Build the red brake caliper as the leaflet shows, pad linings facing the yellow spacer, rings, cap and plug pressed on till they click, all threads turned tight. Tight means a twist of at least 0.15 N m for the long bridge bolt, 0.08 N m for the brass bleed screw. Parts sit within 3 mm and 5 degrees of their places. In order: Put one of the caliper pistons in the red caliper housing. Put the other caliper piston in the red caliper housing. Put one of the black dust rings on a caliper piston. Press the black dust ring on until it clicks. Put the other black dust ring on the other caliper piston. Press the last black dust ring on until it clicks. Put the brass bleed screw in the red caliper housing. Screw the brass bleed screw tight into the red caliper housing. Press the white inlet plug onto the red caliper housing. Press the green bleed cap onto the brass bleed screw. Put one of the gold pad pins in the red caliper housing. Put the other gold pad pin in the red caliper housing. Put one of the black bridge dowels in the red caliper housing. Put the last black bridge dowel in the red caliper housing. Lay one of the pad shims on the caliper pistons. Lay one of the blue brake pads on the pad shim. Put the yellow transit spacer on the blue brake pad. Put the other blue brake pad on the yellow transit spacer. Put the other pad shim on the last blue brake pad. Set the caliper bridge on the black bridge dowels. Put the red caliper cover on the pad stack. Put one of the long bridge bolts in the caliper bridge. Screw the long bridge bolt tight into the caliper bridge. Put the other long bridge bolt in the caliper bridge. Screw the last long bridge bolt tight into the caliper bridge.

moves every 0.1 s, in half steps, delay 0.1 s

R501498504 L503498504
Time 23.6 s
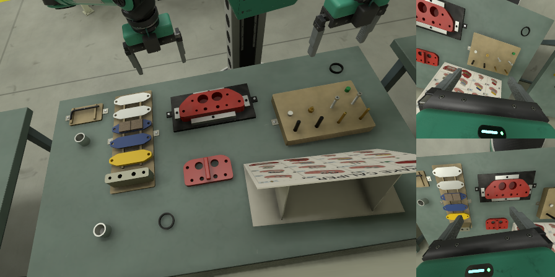C563 R455620367500600501597500526110e383589421 L562609362500600500597500525110e642568408

B500496500
B499487500
B498474500
L492498502 B497462500
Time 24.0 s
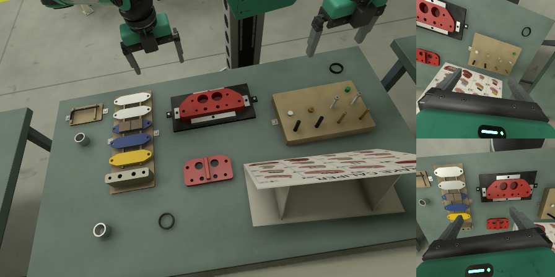C563 R452620367499600501597500526110e381589421 L560609361500600500597500525110e640568407

R492502500 B496452500
B495445500
B495440501
B495438501
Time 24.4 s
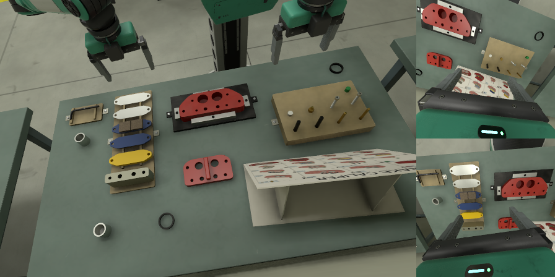C563 R430620363500600501597500526110e361589418 L537609357500600500597500525110e620568404

B495440500
B496445500
B496451500
B497461500
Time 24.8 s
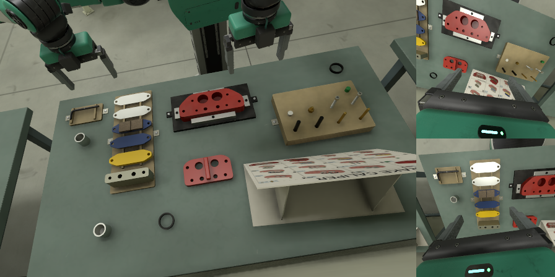C563 R405620358500600501597500526110e336589413 L512609353501600500597499525110e595568400

B498471500
L505498503 B499484500
hold
hold
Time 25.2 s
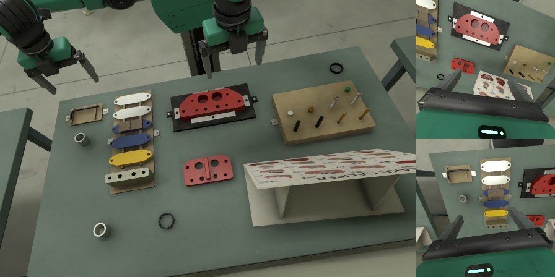C563 R395620356500600501597500526110e323588410 L502609351501600500597499525110e583568398

hold
hold
hold
hold
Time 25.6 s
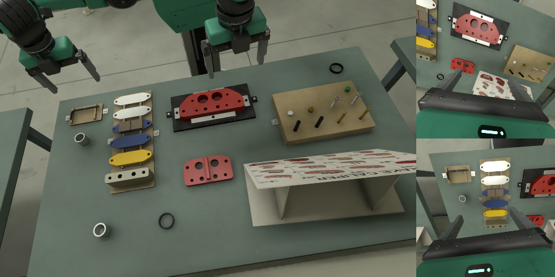C563 R395620357500600501597500526110e323589410 L503609351500600500597500525110e582568397

hold
hold
R502504491500502500460 L514506509500500500460
R501512475500504500460e507496484 L526514519500498500460
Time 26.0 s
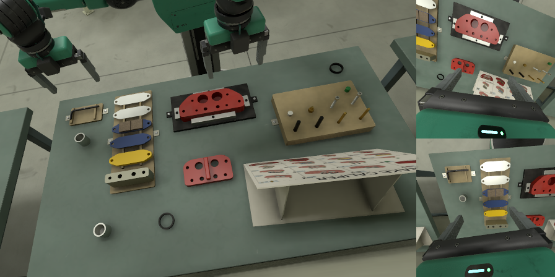C563 R395620356500600501597500526110e323589410 L503609351500600500597500525109e582568397

R505524452500506500460e512496471 L549528533500498500467
R507532431500508500476 L570538545500498500500
R508540419498510500500 L584546550500496500500
R507542413498512500500e529486449 L584548554500496500500
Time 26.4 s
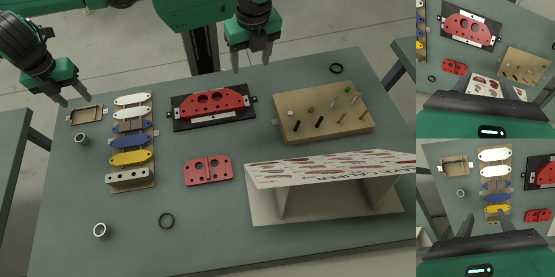C563 R396628342500600501598500520056e327585403 L517617360501600500596499527067e597573406

R506544411498512500500e536482444 L585548556500496500500
R504546409498512500500e536490444 L584548554
R506546409498512500500e539496441 L585550556502496500500
R506546411498512500500 L585550556502496500500
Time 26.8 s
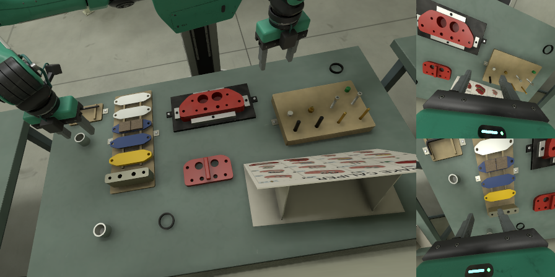C563 R397638322500600501599500511056e335584391 L535629371501600500596500530067e614581420

R506544411498512500500 L584550554500496500500e561534581
R506546409498512498500 L587550556500496500500e559534590
R506546411496512499500 L584550554e553540591
R506548411496512501500 L584552554502496500500e548542594
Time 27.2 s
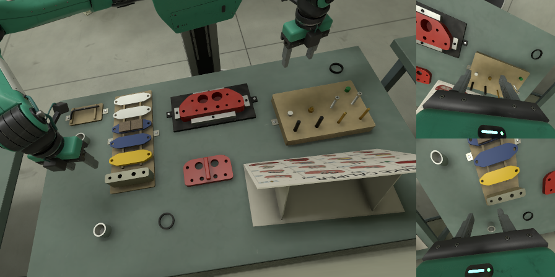C563 R398649302500600501600500502056e345583378 L554640383500600500595500532067e627589440

R506550411498510500500 L584554554e540540598
R507550413498510500500 L584554554500496500500e533538603
R505554413498512500500 L584554554500496500500
R506550419498512500500 L582552553500496500500
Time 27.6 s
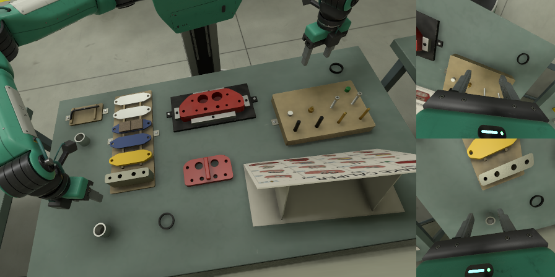C563 R399661283500600501600500494056e360587365 L572652394500600500594501535067e635598463

R502550430498510500500 L583556555
R503544444496508501500 L580558553500496498500
R501532465 L578560554
R500520482 L576560552502496500500
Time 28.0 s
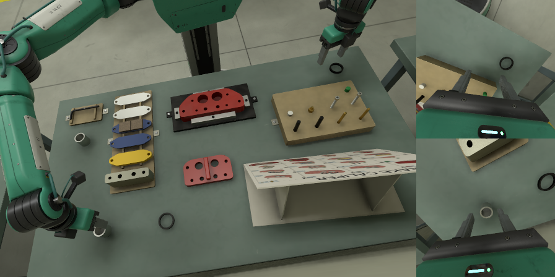C563 R400670271499600501599501488056e369593358 L587663403500600500593500537067e636603480

R499508494 L566558546
L554554534500498498500
L535540521
L517526511
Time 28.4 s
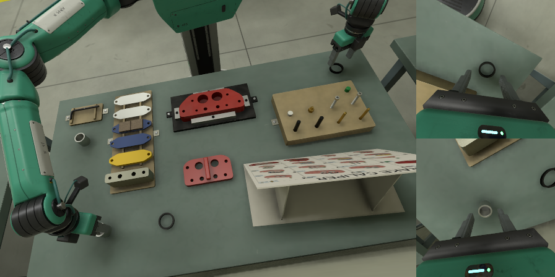C563 R400672270499600500599501488056e372595356 L601676411500600500592500539067e635606496

L505512505
hold
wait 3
R498498502
R496496503 L496496501
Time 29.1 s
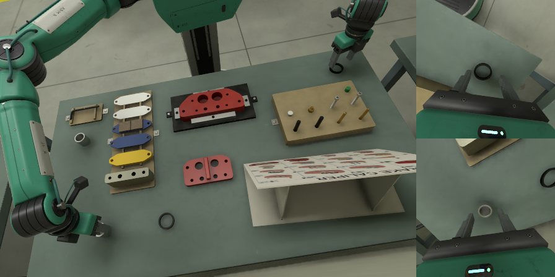C563 R400672270499600500599501488056e372595356 L602678412500600500592500539067e634606498

hold
hold
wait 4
R500506502500502498500
R498516500502502498500
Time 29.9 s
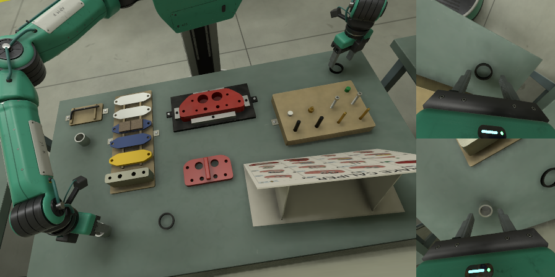C563 R400672270500600500599500488056e372595356 L601678412500600500592500539067e634606498

R498526498
R500530498
R498524500
R498516502
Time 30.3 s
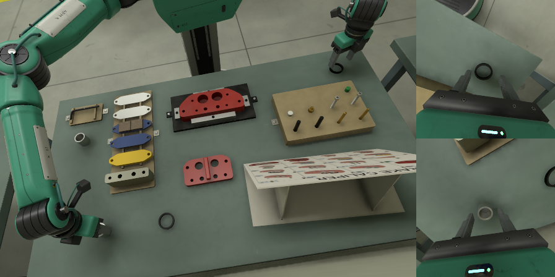C563 R400677269500600501599500487056e373598355 L601678412500600500592500539067e634606498

R498506502
hold
R498498502500500500468
hold
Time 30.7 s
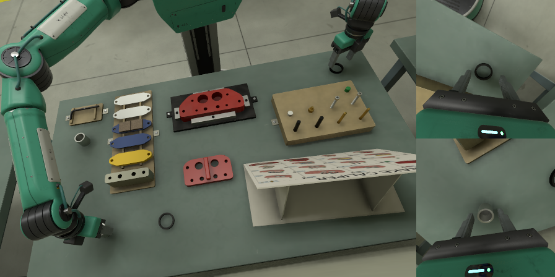C563 R400679269500600501599500487056e373599355 L601678412500600500592500539067e634606498

hold
hold
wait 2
R500484502
R503466505
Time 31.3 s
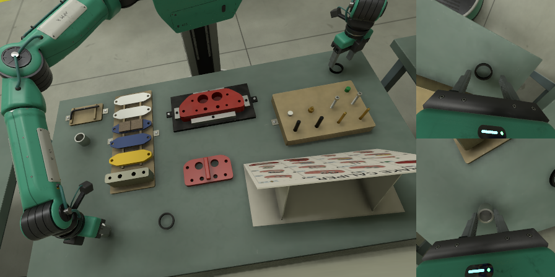C563 R400679269500600501599500487037e373599355 L601678412500600500592500539067e634606498

R512440518
R524424536e477454517
R540426555e472448522
R553440571e470454524
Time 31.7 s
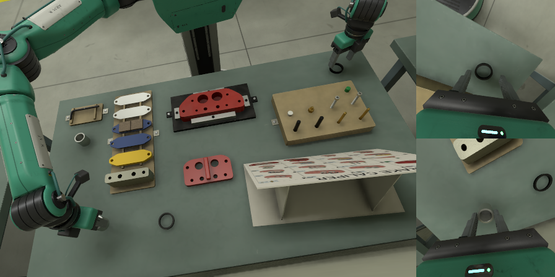C563 R403667274500600500599500487037e370592358 L601678412500600500592500539067e634606498

R563454579e472464524
R564462583e478468521
R566470585e485472517
R566476587
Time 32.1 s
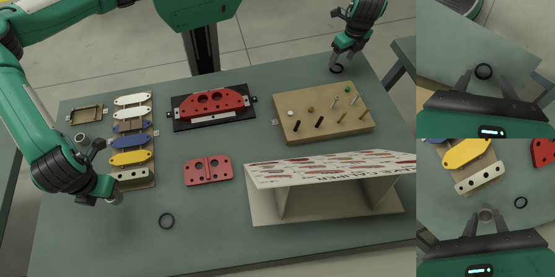C563 R419657293500600500599500487037e362582365 L601678412500600500592500539067e634606498

R567482588500500500500 L500498502
R568484586
R569486588e508480500
R569490588e516478497
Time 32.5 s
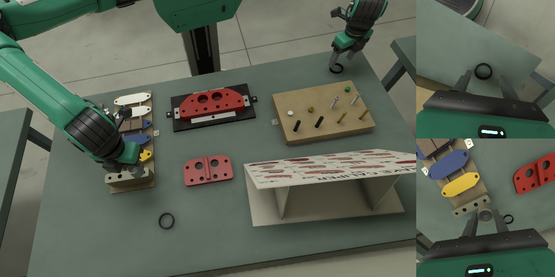C563 R433654312500600500599500487037e360578367 L602678412500600500592500539067e634606498

R569494588e519482494
R569494588e525484491
R569496588e530482488
R569498588e536482485
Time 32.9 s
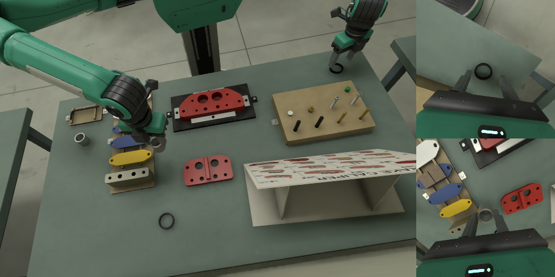C563 R446653328500600500599500487037e363574366 L602678412500600500592500539067e634607498

R569500588e543482481
R567502588e551484479
R567506587e557484478
R568508586e567484476
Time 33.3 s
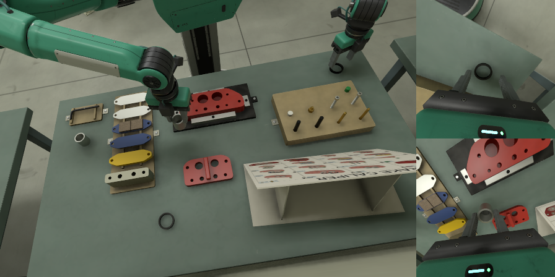C563 R461654347500600500599500487037e372570363 L602678412500600500592500539067e634606498

R569510588e575484477
R567512588
R565516587
R564522583
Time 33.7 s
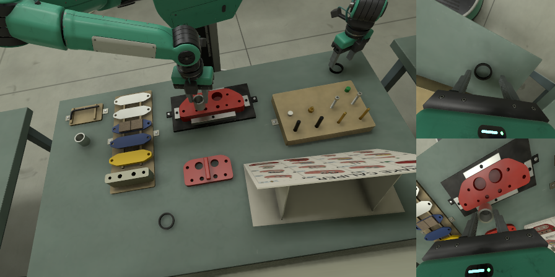C563 R478657368500600500599500487037e392566357 L602678412500600500592500539067e634606498

R555528572e591500484
R545530560500498500500
R526526538
R510520518
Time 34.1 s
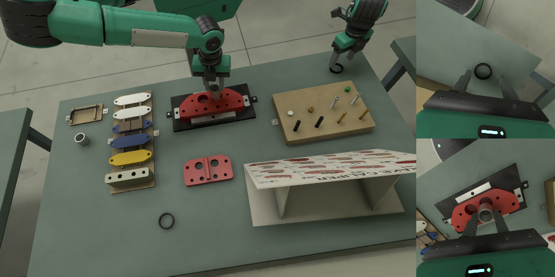C563 R487663380499600500599501488037e407566354 L602678412500600500592500539067e634606498

R501510506
hold
hold
hold
hold
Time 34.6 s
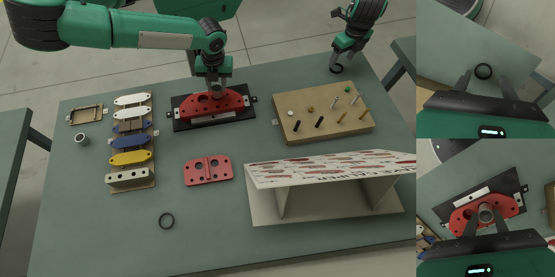C563 R488665381500600500599500488037e410568353 L602678412500600500592500539067e634606498

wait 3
R494502501
R492506502502500500500
R492510502
R496512501
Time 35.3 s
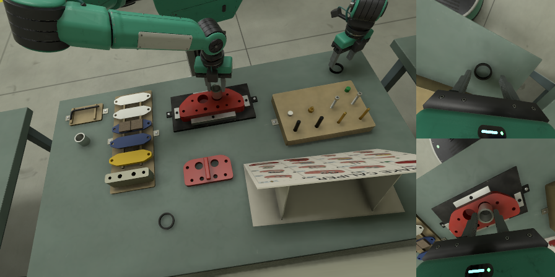C563 R488666381500600501599500488037e409568353 L602678412500600500592500539067e634606498

R498514502
R498516502
R498524500
R498530500
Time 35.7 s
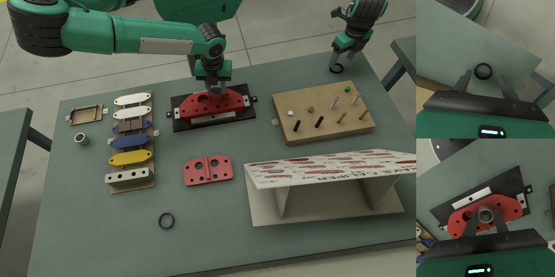C563 R487669381500600501599500488037e410570352 L602678412500600500592500539067e634606498

R498524500
R496512501
R496504501
hold
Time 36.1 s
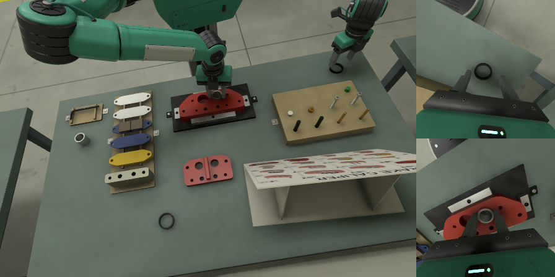C563 R487675381500600501599500488037e411574351 L602678412500600500592500539067e634606498

hold
R498502500500500500511
hold
hold
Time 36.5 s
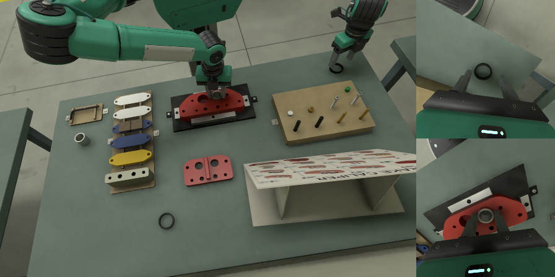C563 R487675381500600501599500488048e411574351 L602678412500600500592500539067e634606498

hold
hold
hold
R498484502e499486504
R496470501
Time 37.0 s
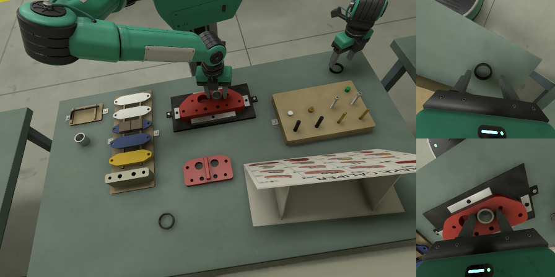C563 R487675381500600501599500488048e411574351 L602678412500600500592500539067e634606498

R485460499
R468458494
R438462486
R412470479500500500508e397486523
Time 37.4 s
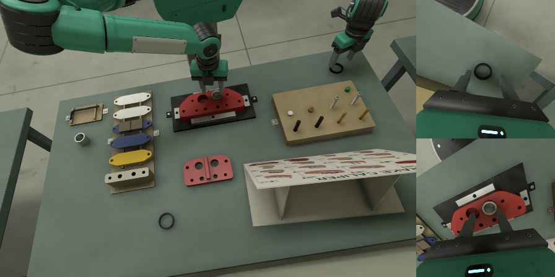C563 R483666380500600501599500488048e406569353 L602678412500600500592500539067e634606498

R397478474e382492532
R395484474e379502539
R397488474e379512545
R394490472e380518553
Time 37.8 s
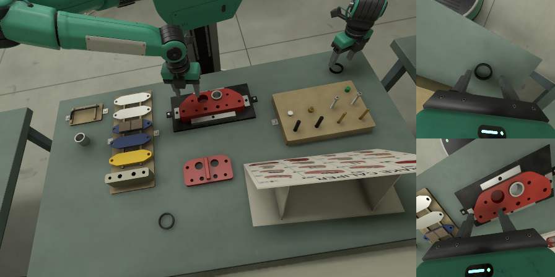C563 R459662373501600501599499488056e374569363 L602678412500600500592500539067e634606498

R392494473e375542558
R392496473e377560566
R391500473e383572575
R390500471498502502500e392570583
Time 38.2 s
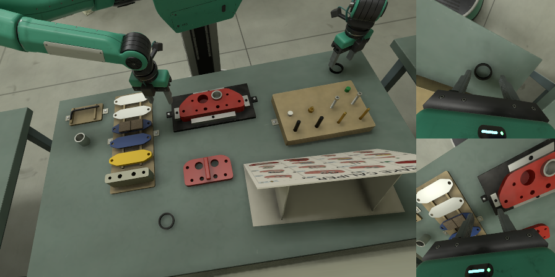C563 R439661368501600501599499488056e353576373 L602678412500600500592500539067e634606498

R390500471
R392502473
R394504472
R394504472
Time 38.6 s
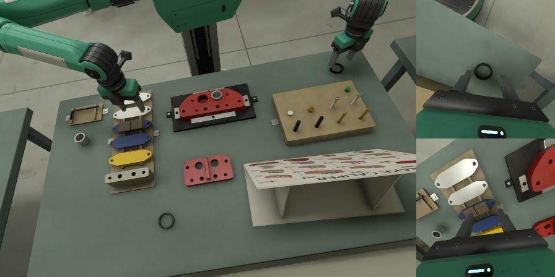C563 R416661362501600501599499487056e332591393 L602678412500600500592500539067e634606498

R392506473
R391508473
R394510472
R394512472
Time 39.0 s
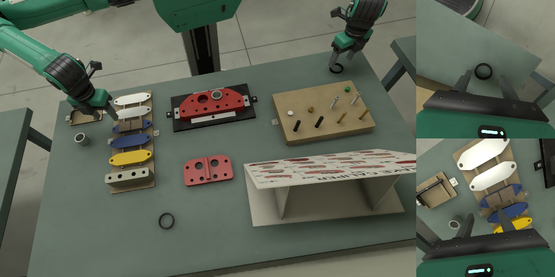C563 R391663355501600500599499487056e320605416 L601678412500600500592500539067e634606498

R394516472
R397518474
R410522477
R429526482
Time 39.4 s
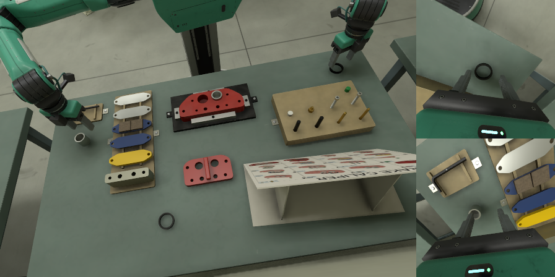C563 R369668349501600500599499487056e317611427 L601678412500600500592500539067e634606498

R455526489
R476520495
R492510500
hold
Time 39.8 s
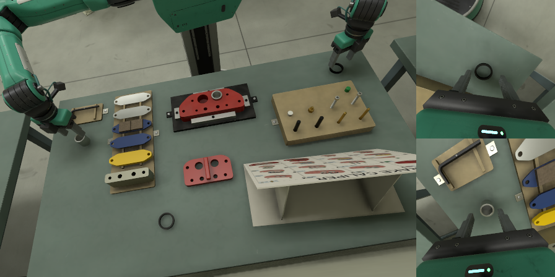C563 R363672348500600500599500487056e317612428 L601678412500600500592500539067e634606498

hold
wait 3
R502498500
hold
hold
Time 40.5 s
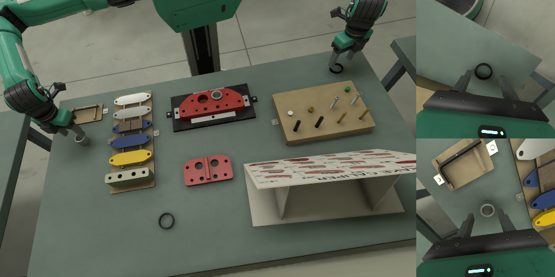C563 R363672347500600500599500487056e317612428 L601678412500600500592500539067e634606498

hold
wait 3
R502504502
R505512503
R505522503
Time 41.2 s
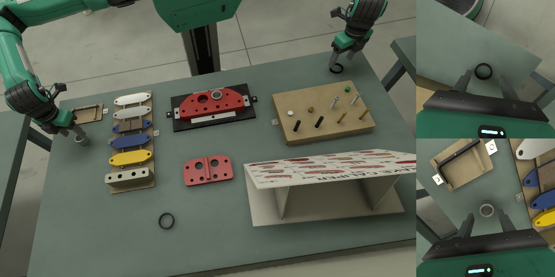C563 R363673347500600500599500487056e317611428 L602678412500600500592500539067e634606498

R502528502
R502524500
R500516502
R500506502
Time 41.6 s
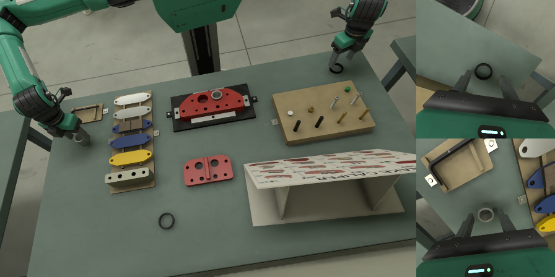C563 R364679347500600500599500487056e317611427 L602678412500600500592500539067e634606498

hold
R500498502498500500468
hold
hold
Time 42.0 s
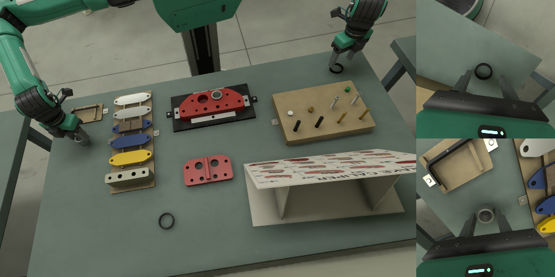C563 R364679347500600500599500487037e317611427 L602678412500600500592500539067e634606498

hold
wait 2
R500482502
R507466503
R531452510500506500500
